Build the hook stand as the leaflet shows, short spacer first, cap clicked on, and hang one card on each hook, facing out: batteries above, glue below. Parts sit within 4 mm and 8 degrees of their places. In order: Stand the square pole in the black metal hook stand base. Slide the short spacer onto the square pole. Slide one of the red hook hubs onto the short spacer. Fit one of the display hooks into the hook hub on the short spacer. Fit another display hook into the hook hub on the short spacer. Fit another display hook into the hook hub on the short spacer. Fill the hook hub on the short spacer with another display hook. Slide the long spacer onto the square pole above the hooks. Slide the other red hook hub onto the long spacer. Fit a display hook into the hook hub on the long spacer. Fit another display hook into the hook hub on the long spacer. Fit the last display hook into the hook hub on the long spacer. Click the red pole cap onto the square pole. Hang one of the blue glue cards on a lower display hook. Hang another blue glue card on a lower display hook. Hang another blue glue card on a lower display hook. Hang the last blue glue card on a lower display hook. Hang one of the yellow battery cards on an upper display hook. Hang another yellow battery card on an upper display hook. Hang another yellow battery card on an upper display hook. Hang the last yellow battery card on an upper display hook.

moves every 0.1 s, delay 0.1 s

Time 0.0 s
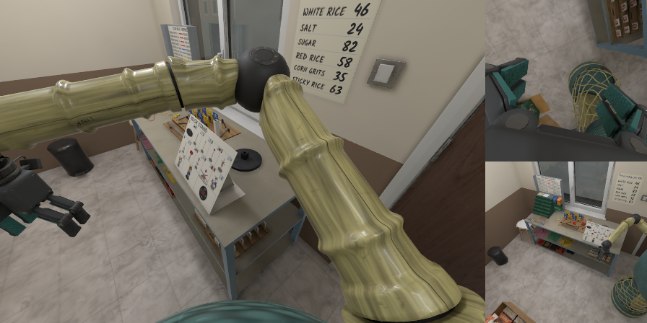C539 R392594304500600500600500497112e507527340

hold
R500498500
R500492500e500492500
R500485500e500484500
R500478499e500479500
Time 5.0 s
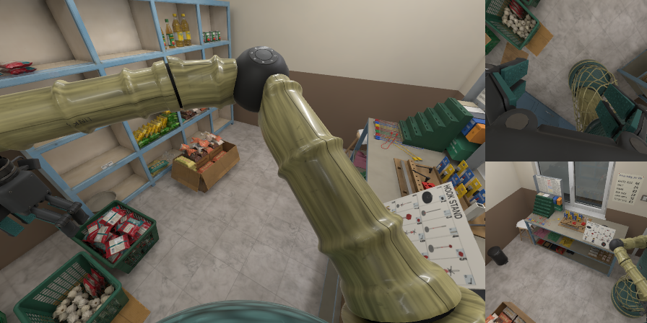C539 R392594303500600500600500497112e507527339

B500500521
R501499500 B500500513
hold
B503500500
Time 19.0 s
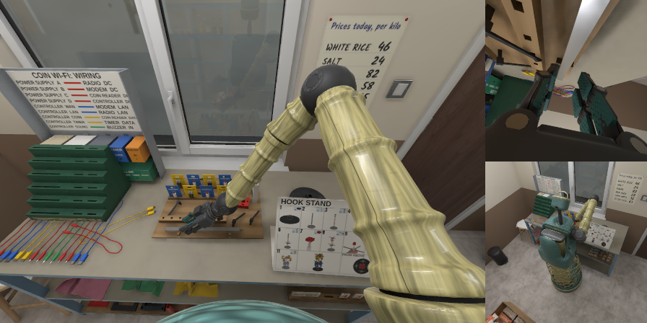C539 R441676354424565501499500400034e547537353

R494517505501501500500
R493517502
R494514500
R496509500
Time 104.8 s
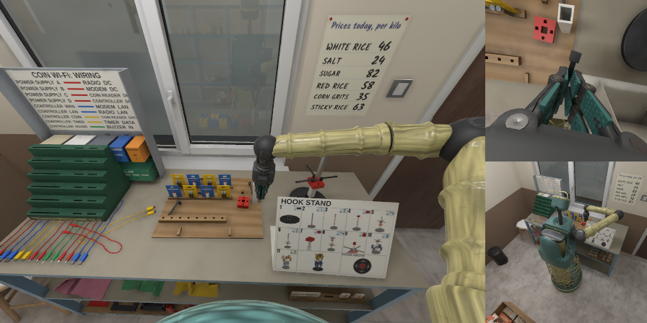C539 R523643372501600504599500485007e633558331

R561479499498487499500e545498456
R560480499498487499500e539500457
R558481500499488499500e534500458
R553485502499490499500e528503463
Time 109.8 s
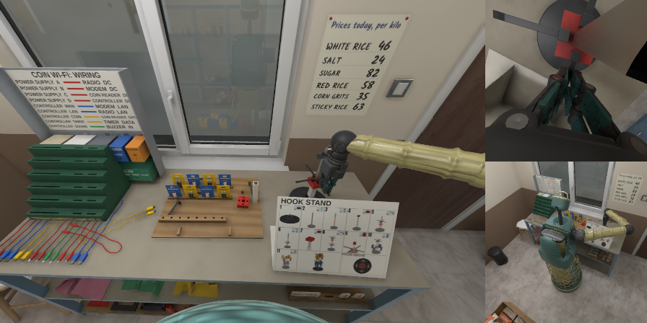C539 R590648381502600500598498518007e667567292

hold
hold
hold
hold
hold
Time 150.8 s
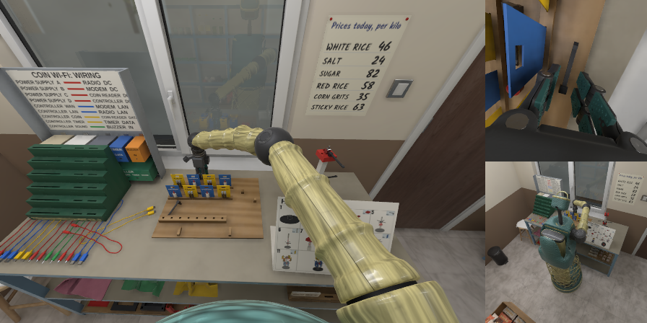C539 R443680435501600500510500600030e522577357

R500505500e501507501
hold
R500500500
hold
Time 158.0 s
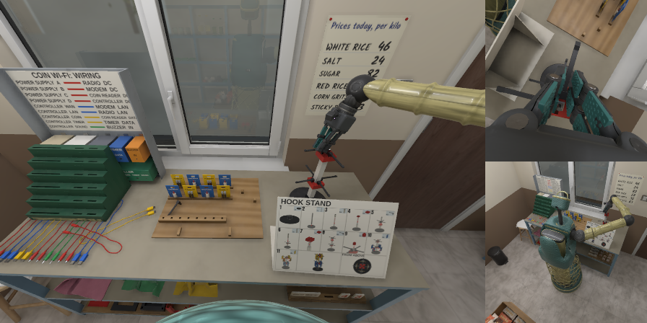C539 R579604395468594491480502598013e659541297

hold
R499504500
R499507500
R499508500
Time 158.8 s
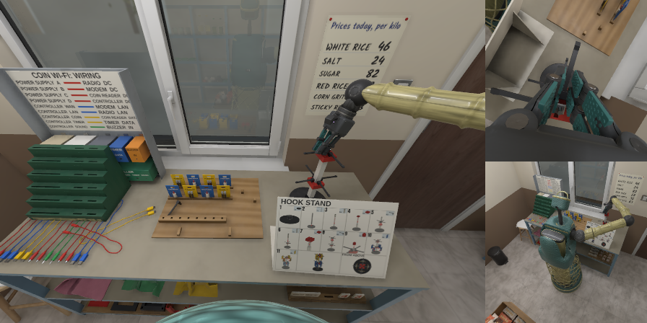C539 R579607396468594491480502598013e659542297

R499500500500500500512
hold
hold
hold
hold
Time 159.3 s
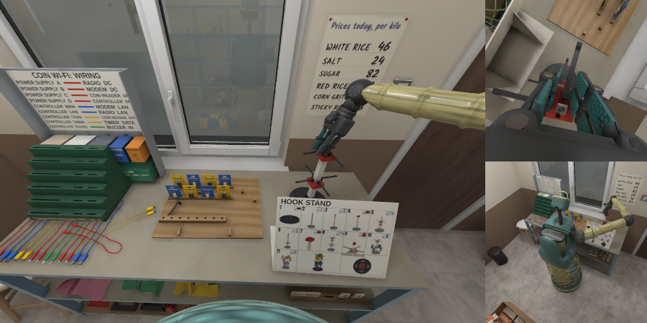C539 R579607396468594492480502598025e659542297

hold
R502492500
R505483501
R508474502
R508470502e500495497
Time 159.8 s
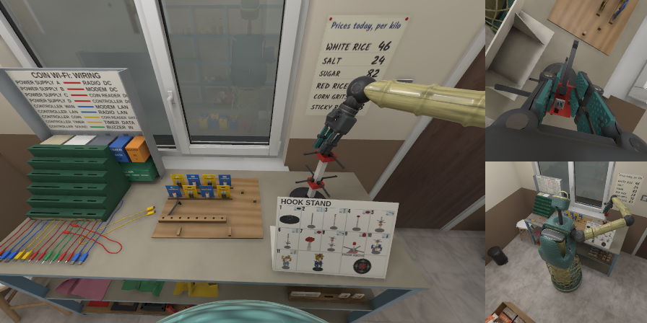C539 R581604396468594491481502598025e659541296

R501471501
R492478500
R475488498
R459498495500498499505
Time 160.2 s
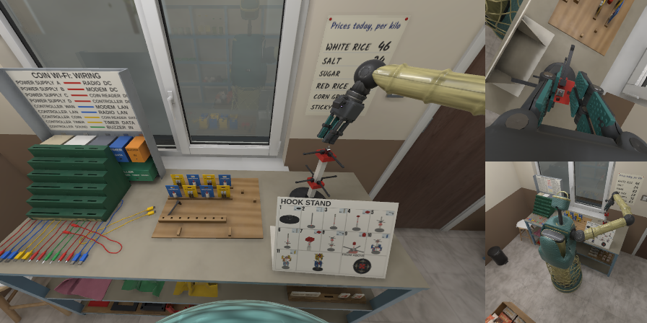C539 R581592396468594492481502598025e658538296

R447510495501496498500e481491521
R441518496501494497500e477494528
R439524496501492497500
R439527496501491497500
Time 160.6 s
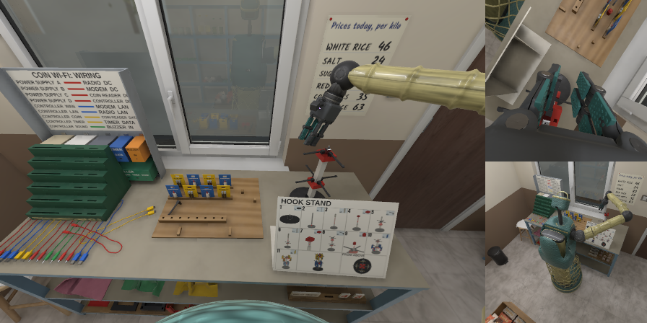C539 R560595395471595491475502597030e650534305

R439528496501491497500e465496534
R439528496502491497500e464499534
R439528496502491498500e461500534
R440527496502491498500e457499534
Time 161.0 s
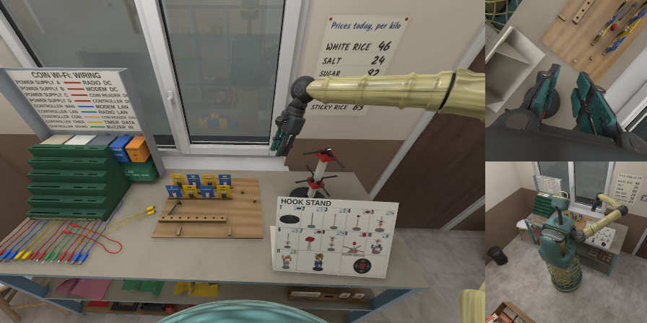C539 R534607393478597489462502592030e634531320

R439528496502490497500e454501534
R439527497503491497500e451503533
R439528497503491497500e449505531
R440528496503491498500e447506528
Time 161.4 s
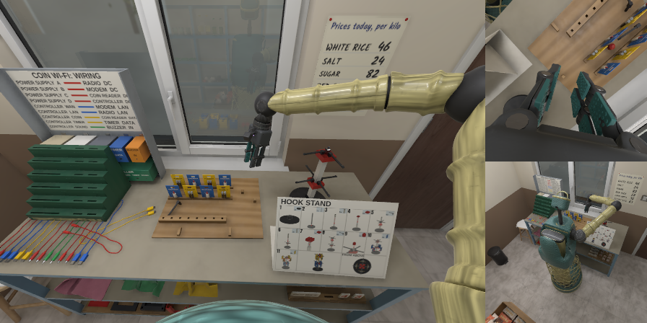C539 R504621392485598489448502585030e608532339

R440527496503491498500e445508526
R439527497503491498500e443510524
R439528497503491498500e441511522
R439529497503491498500e440514519
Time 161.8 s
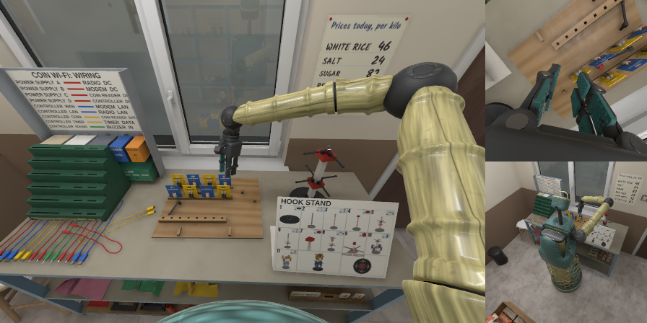C539 R478633391491599490436502577030e583536350

R440527497504491498500e440516516
R440527497504490498500e438518513
R440527497504490498500e438518509
R439528497504491499500e437520506
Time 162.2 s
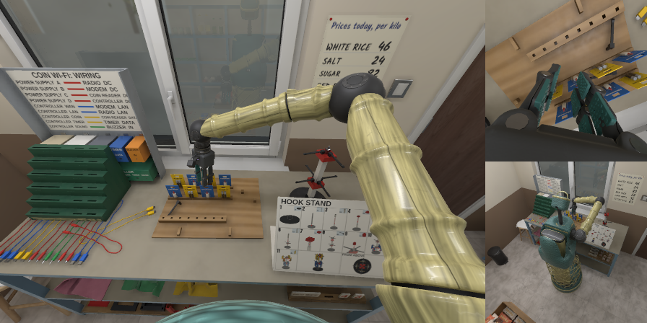C539 R452645389496600493426501567030e555544355

R439528497504491499500e438522503
R442527498504491499500e440524500
R449528498504492499500e447524497
R458528498503494499500e457525496
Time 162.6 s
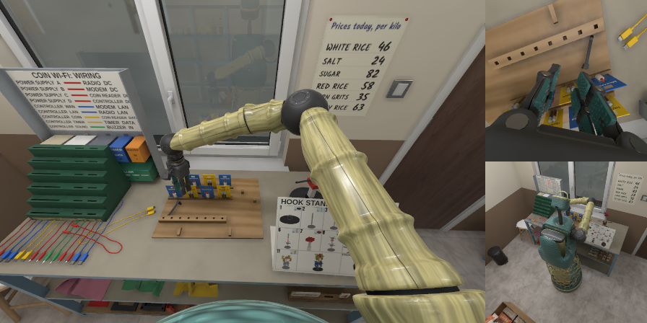C539 R429656388499600497418501557030e535552356

R473528499502496500500
R486528500502498500500
R495522501
R499513501
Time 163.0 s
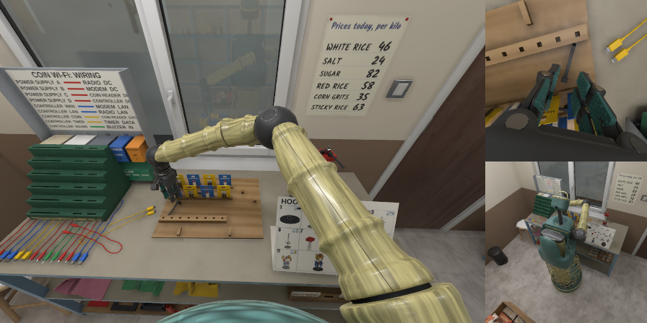C539 R416668388501600499415501552030e521561355

R500505501
hold
hold
hold
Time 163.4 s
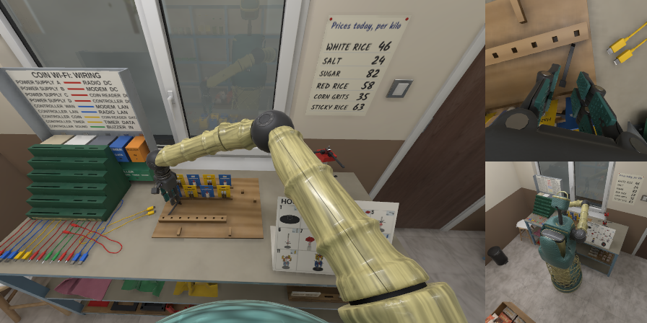C539 R415672388500600500414500552030e519563355

hold
R501500500
R501500501
R501500501
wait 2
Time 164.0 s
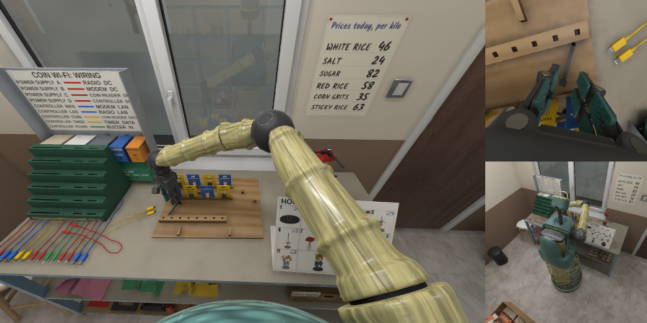C539 R416672388500600500414500552030e520563355

hold
R501505500
R501511500501500499500
R501516500
R500518500e497514501
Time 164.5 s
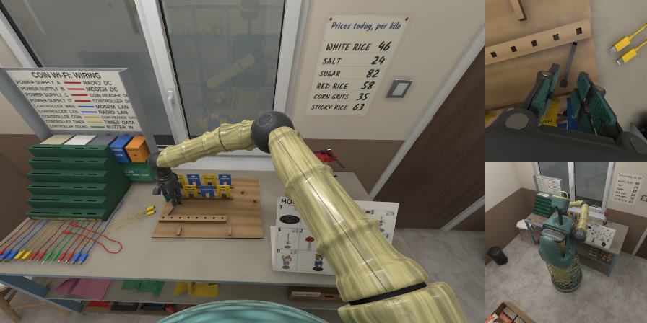C539 R416674388501600501414500552030e519564355

R501518500
R501515500
R500510500
R499507500
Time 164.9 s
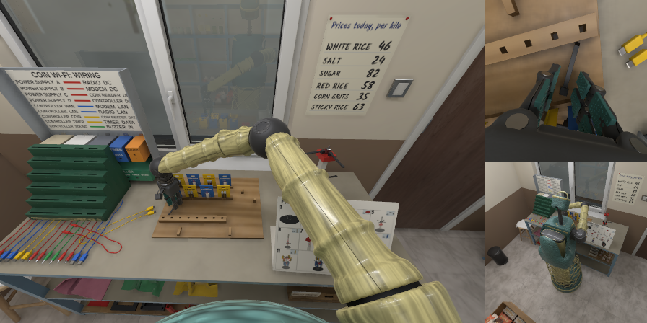C539 R416682388501600501414501552030e517570355

hold
hold
R500499500500500500470
hold
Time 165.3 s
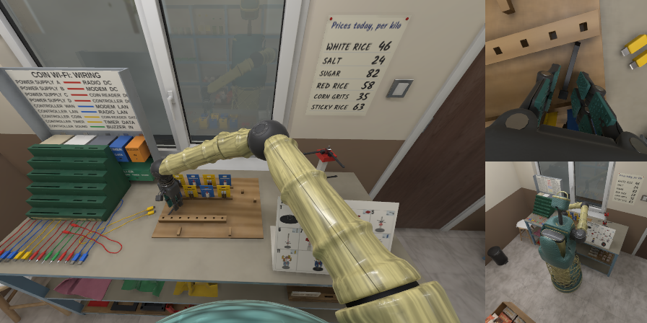C539 R416683388501600501414501552030e517570355

hold
hold
hold
hold
R500491500
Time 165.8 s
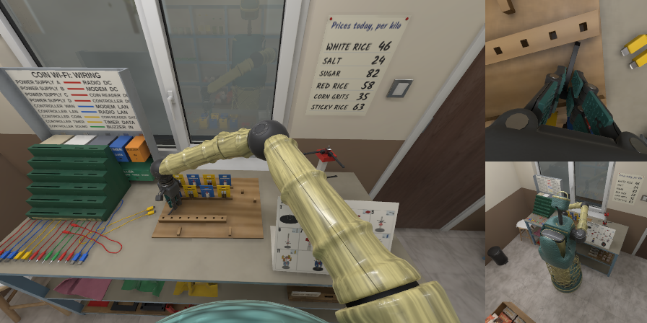C539 R416683388501600501414501552013e517570355

R501481500500501500500
R508469500499503500500e512481502
R517462501499507500500e523475503
R535463504498514501500e539468504
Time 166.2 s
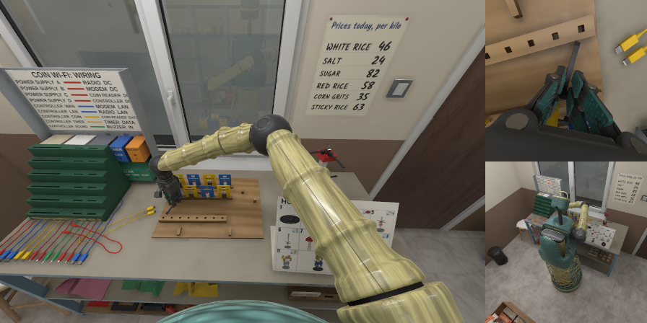C539 R419674389501600501416501555013e523562356

R551468505497520502500e553468505
R559470506496523503500e562469503
R559471506496524503500e561473500
R559471506496524502500e560473496
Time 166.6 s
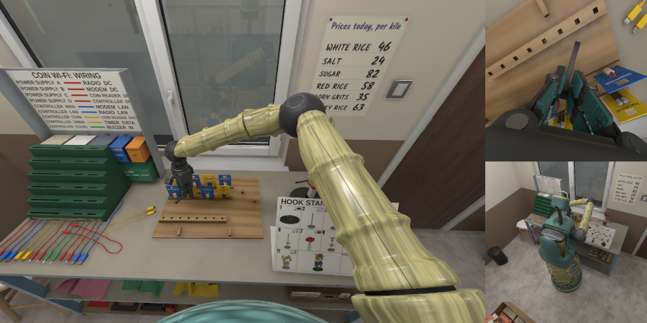C539 R440660391497600498436499577013e547548356

R559471506497524502500e559473492
R560471507498525503500e560473488
R560472506498525503500e559474484
R559472506498524503500e557475481
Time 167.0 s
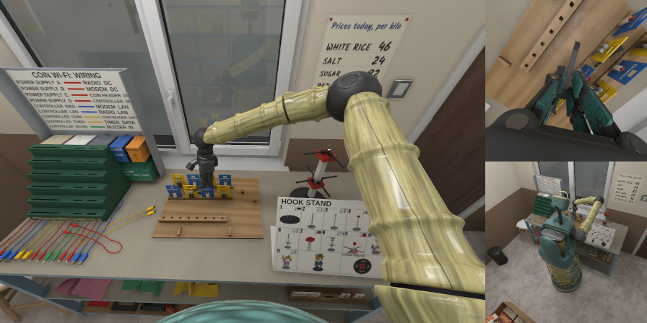C539 R462648393492600498464499593013e567538353

R559472506498524503500e556476478
R559472506498524503500e555477475
R560471507499524503500e554479472
R560471507500524503500e552480469
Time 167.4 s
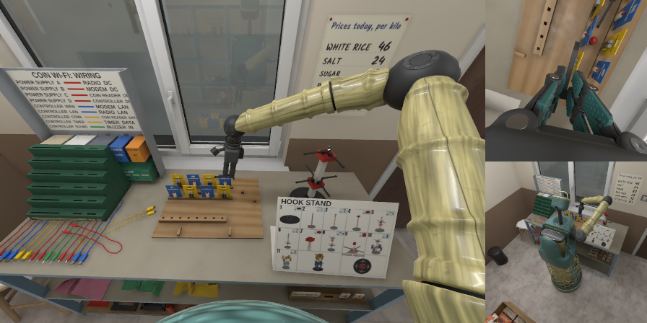C539 R488636395486599500500500600013e592528343

R559471507500524503500e549481466
R559472506500524503500e545482465
R559472507501524503500e543483463
R559472507501524503500e540485462
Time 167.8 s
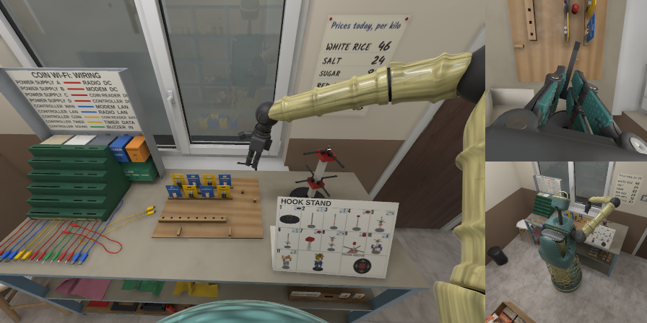C539 R514624398481598507536500593013e614519328

R559472507501524502500e537487462
R558471507502524502500e534488462
R558471507502524502500e531488461
R558472506502524501500e527490462
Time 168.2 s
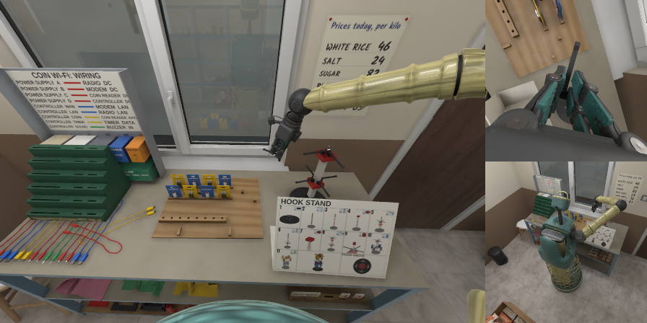C539 R540611401481597517567500574013e631514311

R559472507503524501500e524491463
R557472507503523501500e521491465
R555473507503522500500e517492469
R549478506502520500500
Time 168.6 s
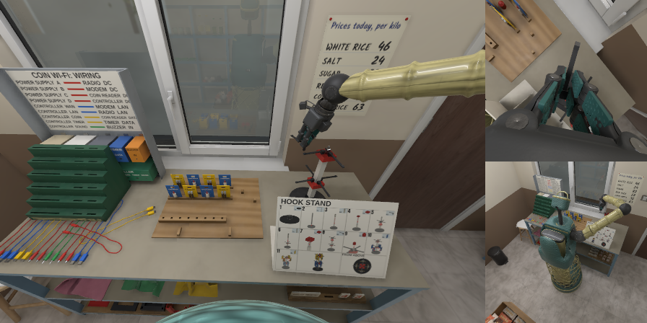C539 R566599403485595527589501546013e643510295

R542485505502518500500
R530501504502513499500
R518515503501507499500
R508518502500503499500e502505503
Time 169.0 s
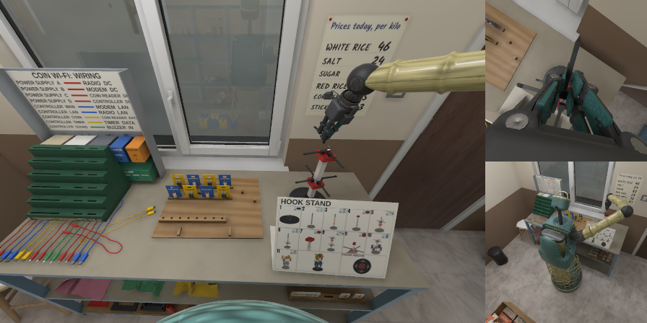C539 R584593405492594533598500521013e647508286

R502513501e502505503
hold
R499500500
hold
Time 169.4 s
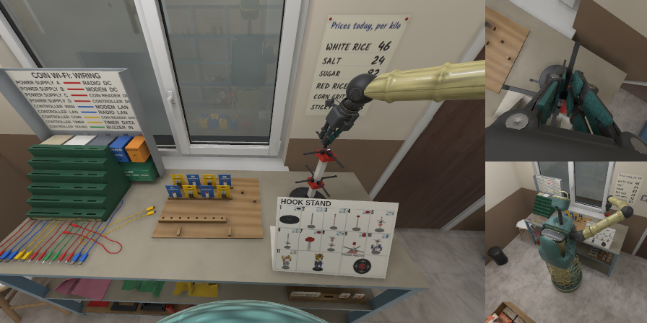C539 R586599405494594533598500519013e648510286

R499500500
hold
hold
hold
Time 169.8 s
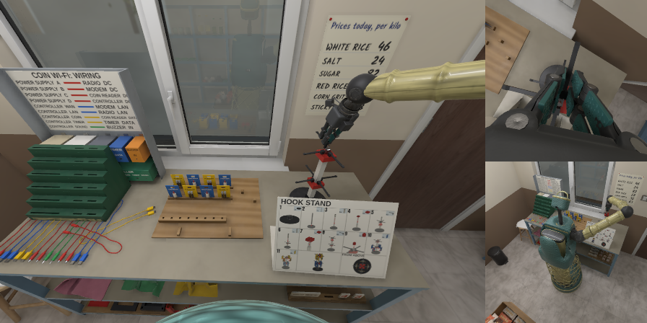C539 R586599405494594533598500519013e648510287

R498499499
hold
hold
hold
R500501501
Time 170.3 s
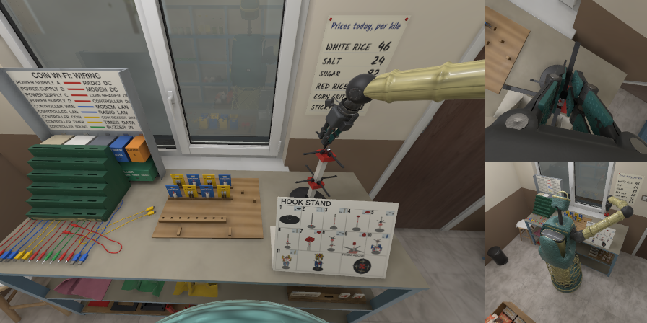C539 R586599405494594533598500519013e648510287

R500502502
R499503501
R499504500
R499504500
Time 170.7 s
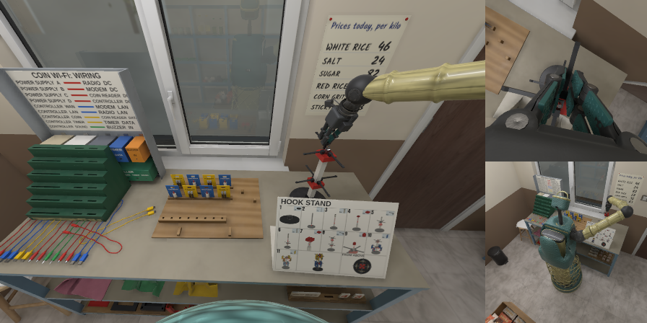C539 R586600406494594533598500519013e648510287

R500503500
R500503500
R499504499
R499504499
